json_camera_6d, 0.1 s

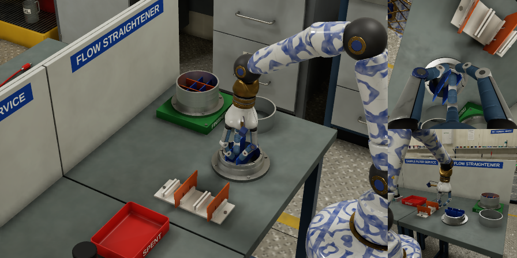R 117 66 1760, -8 88 47, -85 -31 42, 15, tips 0 -16 147, 13 8 146, -13 8 146. Base. Camera 1185, 0 -81 -58
{"arm": {"position": [0.117, 0.066, 1.760], "rotation": [-0.518, 0.367, -0.772, -0.851, -0.308, 0.424], "gripper": 0.015, "thumb": [0.000, -0.016, 0.147], "index": [0.013, 0.008, 0.146], "middle": [-0.013, 0.008, 0.146]}, "base": [0.000, 0.000, 0.000]}

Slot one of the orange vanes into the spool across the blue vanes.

{"arm": {"position": [0.098, 0.096, 1.719], "rotation": [-0.501, 0.261, -0.825, -0.854, -0.306, 0.422], "gripper": 0.015, "thumb": [0.000, -0.016, 0.147], "index": [0.013, 0.007, 0.146], "middle": [-0.013, 0.008, 0.146]}, "base": [0.000, 0.000, 0.000]}
